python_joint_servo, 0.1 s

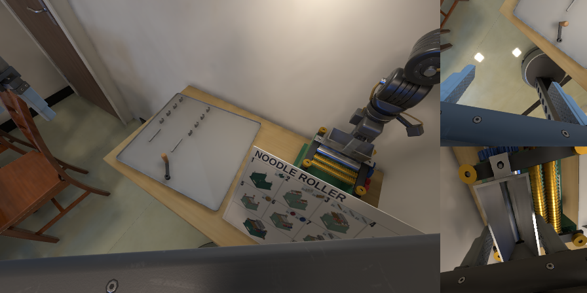R joints 116 60 -130 113 -70 6 -92, 442 -439 192, -1 0 -100, -79 61 1, 61. L joints 149 51 -134 118 -80 32 137, 422 397 395, 0 0 -100, -17 -98 0, 110. Torso joints 813. Base. Head -3 56. Camera 121 -4 676, 56 -3 -83, -5 -100 0
right.servo_j([2.032, 1.039, -2.264, 1.975, -1.228, 0.105, -1.608])
right.gripper.move(0.061)
left.servo_j([2.599, 0.885, -2.337, 2.061, -1.390, 0.565, 2.382])
left.gripper.move(0.110)
torso.move(0.813)
base.move(0.000, 0.000, 0.000)
head.move(-0.055, 0.977)

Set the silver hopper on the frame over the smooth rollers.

right.servo_j([2.021, 1.040, -2.265, 1.973, -1.220, 0.096, -1.609])
right.gripper.move(0.051)
